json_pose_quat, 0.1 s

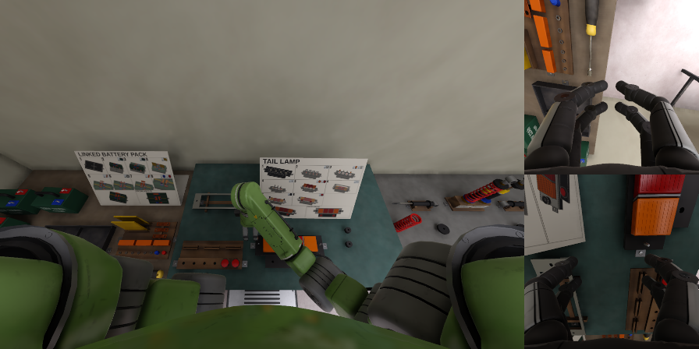R 335 44 86, -1 -1 -100, -100 -1 1, 96, tips 18 -56 146, 18 55 147, -18 56 147, -18 -56 146. L 91 589 124, 0 15 -99, -99 -14 -2, 10, tips 18 13 146, 18 -13 146, -18 -13 146, -18 13 146. Base. Head 0 57. Camera 102 2 818, 55 0 -84, 0 -100 0
{"right": {"position": [0.335, 0.044, 0.086], "rotation": [0.008, 0.710, -0.704, -0.002], "gripper": 0.096, "thumb": [0.018, -0.056, 0.146], "index": [0.018, 0.055, 0.147], "middle": [-0.018, 0.056, 0.147], "ring": [-0.018, -0.056, 0.146]}, "left": {"position": [0.091, 0.589, 0.124], "rotation": [0.058, -0.754, 0.653, 0.048], "gripper": 0.010, "thumb": [0.018, 0.013, 0.146], "index": [0.018, -0.013, 0.146], "middle": [-0.018, -0.013, 0.146], "ring": [-0.018, 0.013, 0.146]}, "base": [0.000, 0.000, 0.000], "head": [-0.001, 0.993]}

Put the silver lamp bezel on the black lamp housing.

{"right": {"position": [0.377, 0.088, 0.088], "rotation": [0.004, 0.710, -0.704, -0.002], "gripper": 0.097, "ring": [-0.018, -0.057, 0.146]}, "left": {"position": [0.091, 0.588, 0.124], "index": [0.018, -0.014, 0.146]}, "head": [0.000, 0.991]}
